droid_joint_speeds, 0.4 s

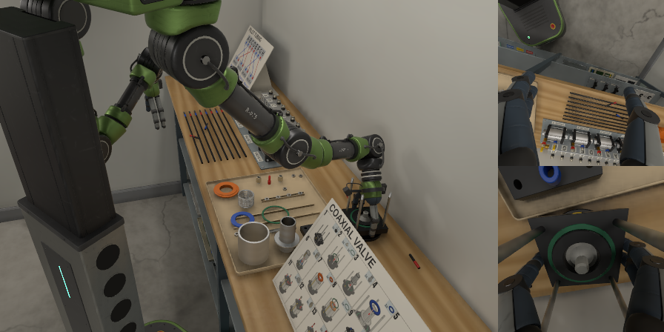R joints 19 36 41 -35 -95 -62, 579 -455 904, 0 1 -100, 70 72 1, 107, tips 0 -61 145, 12 63 147, -12 63 147. L joints 7 -6 131 -34 -99 -135, 414 319 1092, 0 0 -100, 42 91 0, 126, tips 0 75 145, 12 -74 147, -12 -74 147. Torso joints 786. Base. Camera -461 -785 1780, 66 51 -55, 61 -79 1

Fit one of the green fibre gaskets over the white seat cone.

[-0.01, -0.14, 0.41, -0.03, -0.17, -0.11, 0.07, 0.000, -0.036, -0.003, 0.000, 0.031, -0.004, 0.000, 0.031, -0.004, 0.00, 0.00, 0.00, 0.00, 0.00, 0.00, 0.00, 0.000, 0.000, 0.000, 0.000, 0.000, 0.000, 0.000, 0.000, 0.000, 0.000, 0.000, 0.000, 0.000]
